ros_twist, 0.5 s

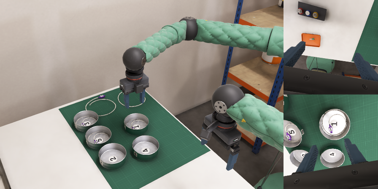R 833 -448 160, 0 1 -100, -100 -2 0, 60. L 776 -14 235, 0 0 -100, 0 -100 0, 110. Camera 1314 444 953, -40 -70 -60, -87 49 1

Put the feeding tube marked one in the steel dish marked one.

finished: true
